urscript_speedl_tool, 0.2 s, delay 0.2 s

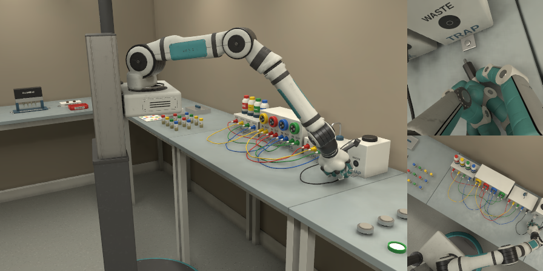R 495 557 1387, 46 76 46, -54 65 -54, 16, tips 0 28 94, 15 -5 147, -1 -6 133, 7 -11 114, -16 -5 147. Base. Camera 578, -1 27 96, 100 3 0

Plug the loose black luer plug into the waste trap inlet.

speedl(in_tool([-0.001, 0.001, 0.002, 0.00, 0.00, 0.00]), a=5)
rq_move(226)
set_thumb([0.000, 0.002, 0.007])
set_index([0.000, 0.000, 0.000])
set_middle([0.000, 0.000, 0.000])
set_ring([0.005, 0.001, 0.000])
set_little([0.000, 0.000, 0.000])
set_base([0.000, 0.000, 0.00])
